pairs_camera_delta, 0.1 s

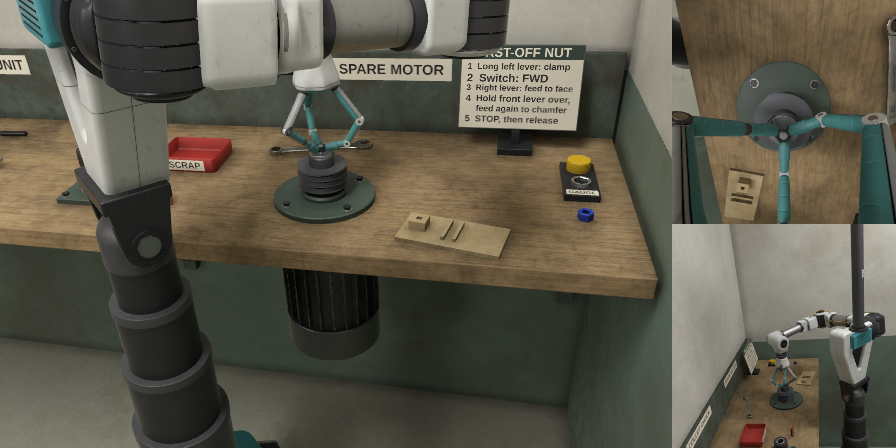R -26 -121 1209, 6 86 51, 67 -42 62, 15, tips 0 -15 167, 12 6 166, -11 7 167. Base. Camera 598, -6 -86 -51

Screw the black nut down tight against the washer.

position x=+0 y=-1 z=+1 rotation rx=+2.3 ry=+32.9 rz=+19.9 grip=-15 thumb thumb_x=+0 thumb_y=+5 thumb_z=-3 index index_x=-5 index_y=-2 index_z=-2 middle middle_x=+5 middle_y=-4 middle_z=-3 | base forward=+0 left=+0 turn_left=+0.0
